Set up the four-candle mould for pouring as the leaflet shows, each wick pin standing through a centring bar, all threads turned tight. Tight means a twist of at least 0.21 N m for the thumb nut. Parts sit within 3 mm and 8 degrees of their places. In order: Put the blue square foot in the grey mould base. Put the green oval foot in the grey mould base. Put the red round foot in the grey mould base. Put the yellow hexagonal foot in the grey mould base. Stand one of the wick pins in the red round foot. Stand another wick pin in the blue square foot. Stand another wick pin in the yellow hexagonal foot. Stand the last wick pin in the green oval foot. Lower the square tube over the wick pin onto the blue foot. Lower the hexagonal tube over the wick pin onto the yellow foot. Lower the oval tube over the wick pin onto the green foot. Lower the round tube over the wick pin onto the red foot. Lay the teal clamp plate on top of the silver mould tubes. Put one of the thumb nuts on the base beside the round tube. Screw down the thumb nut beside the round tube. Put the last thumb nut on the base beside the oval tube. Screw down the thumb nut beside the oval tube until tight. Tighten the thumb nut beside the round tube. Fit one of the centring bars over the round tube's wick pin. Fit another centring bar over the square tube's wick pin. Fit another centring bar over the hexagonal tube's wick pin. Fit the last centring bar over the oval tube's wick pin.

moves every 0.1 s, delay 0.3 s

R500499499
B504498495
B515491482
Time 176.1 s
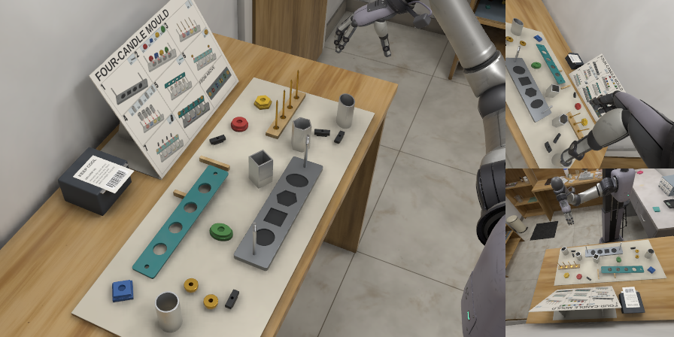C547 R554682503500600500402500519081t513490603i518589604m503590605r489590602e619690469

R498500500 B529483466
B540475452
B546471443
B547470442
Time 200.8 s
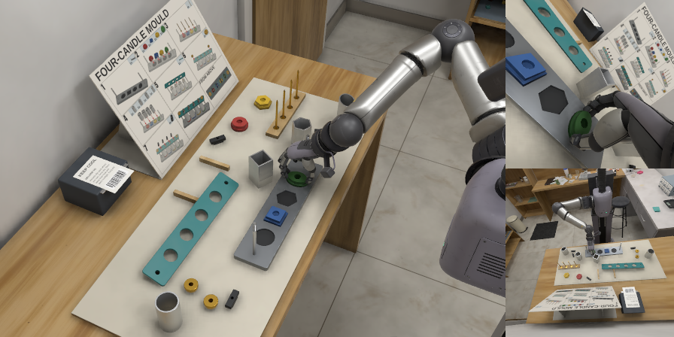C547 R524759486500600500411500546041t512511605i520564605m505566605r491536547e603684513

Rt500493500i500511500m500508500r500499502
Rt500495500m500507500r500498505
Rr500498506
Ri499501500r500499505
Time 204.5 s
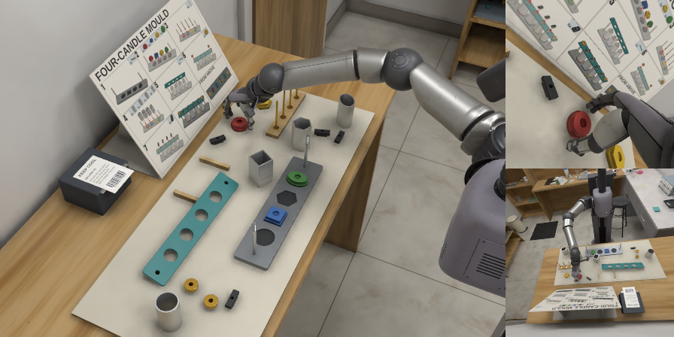C547 R489761537500600500424500565060t513503605i520575606m505576605r491533555e578696504

hold
R500499498t500508500i500494500m500492500
Rt500511500i500491500m500488500
Rt500511500i500491500m500488500
Rt500510500i500490500m500495500
Rt500503500i500494500m500495500
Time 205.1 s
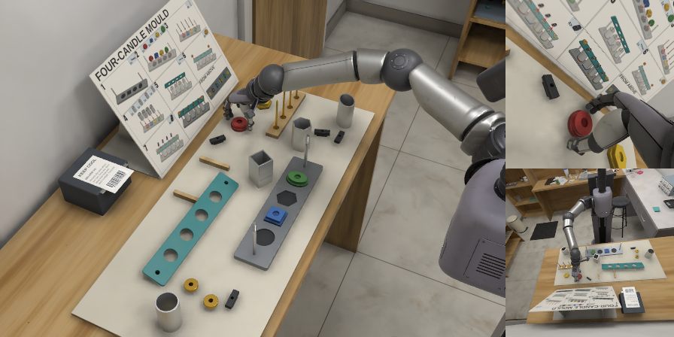C547 R489761537500600500424500565048t513509605i520570606m505569605r491533555e578696504

Rt500499500i500499500m500499500
Rt500506499i500497499m500495499r500501499
Rt501515497i500493498m500492497r500500498
Rt501519496i499491498m500490497r500500497
hold
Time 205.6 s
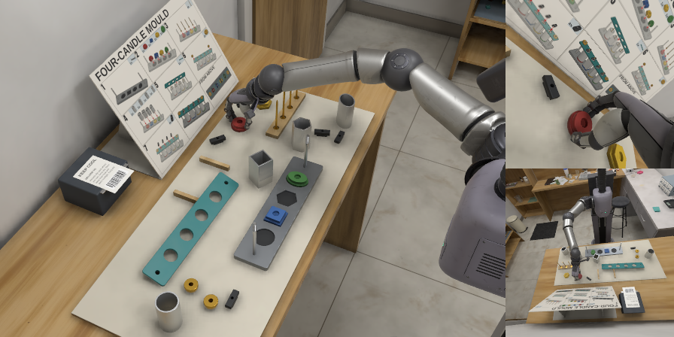C547 R489761537500600500424500565037t513514605i520563606m505563606r491533555e578696504

R501494497t501520495i499490498m499487496r500500498
R501483494t502520495r500500498
R503473484500501500500r500500498
R505468469r500500498e512476503
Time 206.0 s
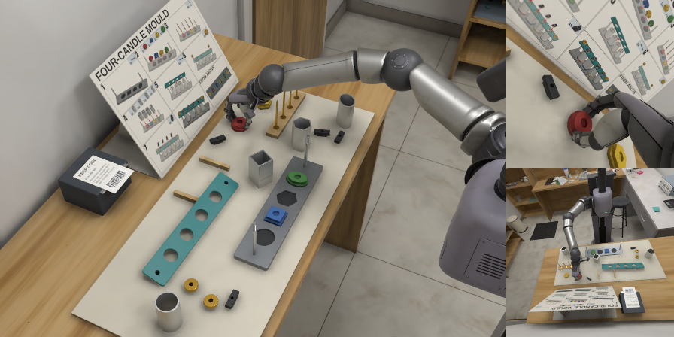C547 R489761537500600500424500565034t513516604i520561605m505563605r491534552e578696504

R508468453500502500500e514471502
R509468441i499491498r500501498e513471500
R511468435500502500500
R512469432t501519495r500501498
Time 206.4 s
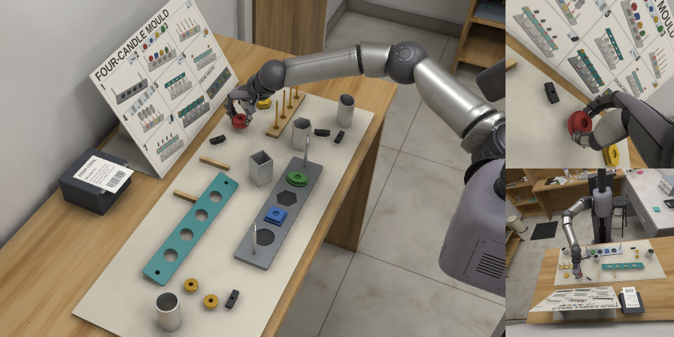C547 R490754532500600500425500566033t513516604i520561605m505563606r491534550e580690505

R512473430500502499500
R512478428e497476486
R512486427500502499500e492481484
R512494426t501518496i499492498r500501499e488484482
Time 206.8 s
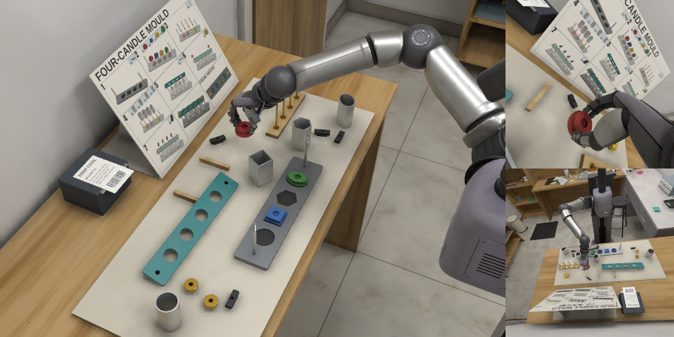C547 R493744512499600500426499567033t513516604i520561605m505563606r491535548e584680504

R512503426500502500500e482487478
R512511426499502500500e477491475
R512519428499502499500e473496472
R512525430499502499500e470501469
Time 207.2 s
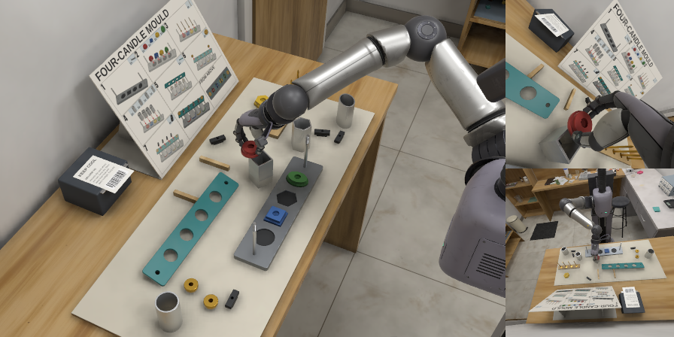C547 R497738487500600500427500569033t513516604i520561605m505562606r491535547e582672499

R511527434e469504467
R510526441500502500500e471507467
R508525453e475509472
R506524469e481511480
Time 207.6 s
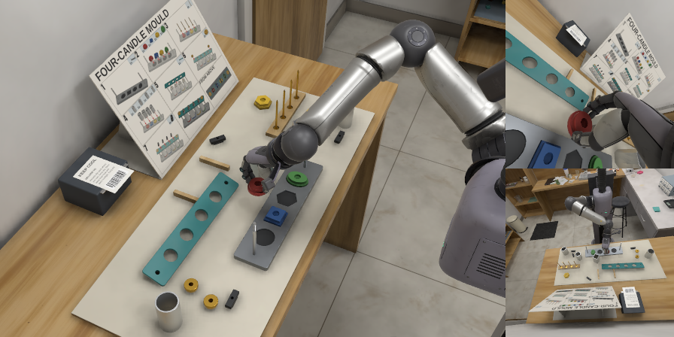C547 R501743463500600500429500570033t513516604i520561605m505562606r491536546e573670489

R503520484
R501512494
hold
hold
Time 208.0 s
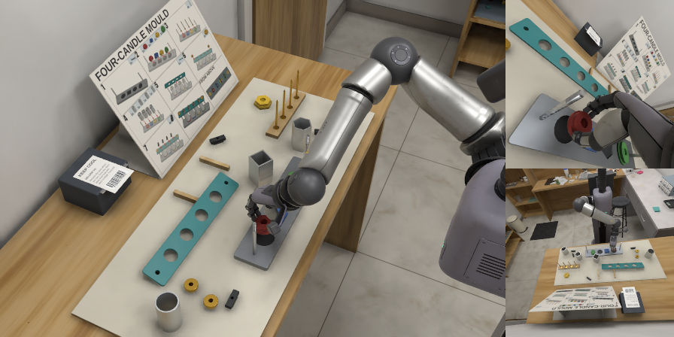C547 R504753445500600500430500572033t513516604i520561605m505562606r491536546e564673479

hold
R500503500
R500507501
R500509501
R500509500
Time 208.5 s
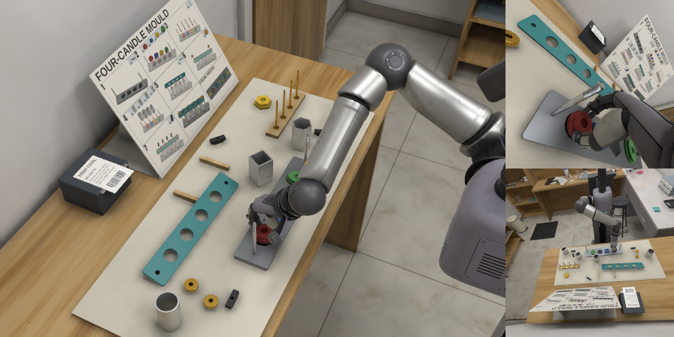C547 R504756444500600500430500572033t513516604i520561605m505562606r491536546e563674478

hold
R501503499
hold
hold
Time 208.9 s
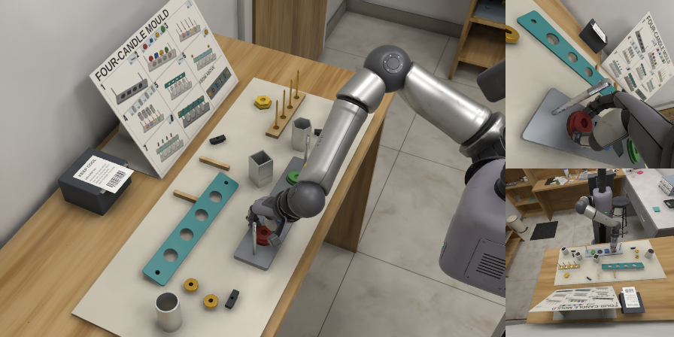C547 R504758444500600500430500572033t513516604i520561605m505562606r491536546e562676478

Rt500510498i499496499m501494498
Rt500501500i500499500m500499500
Rt500499500i500501500m500502500
Rt500497500i500503500m500503500
Rt500497500i500504500m500505500
